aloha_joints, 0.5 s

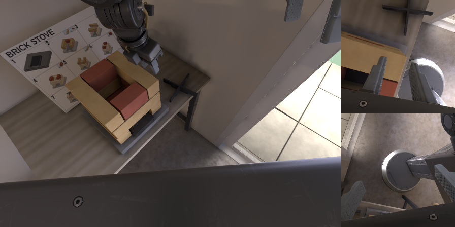R joints 165 8 -138 112 -73 81 -105, 320 -215 1246, -40 -21 -89, -90 25 35, 110. L joints 116 12 -107 112 -62 5 -29, 493 31 1001, 20 -18 -96, -66 -75 0, 36. Torso joints 702. Base. Camera 115 -5 1379, 47 -4 -88, -8 -100 0
[2.018, 0.203, -1.872, 1.960, -1.074, 0.095, -0.509, 0.33, 2.873, 0.131, -2.412, 1.962, -1.270, 1.419, -1.834, 1.00, 0.702, 0.000, 0.000, 0.000]

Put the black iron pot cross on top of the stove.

[1.878, -0.115, -1.975, 1.388, -1.075, 0.237, -0.654, 0.33, 2.871, 0.133, -2.408, 1.962, -1.269, 1.419, -1.828, 1.00, 0.702, 0.000, 0.000, 0.000]
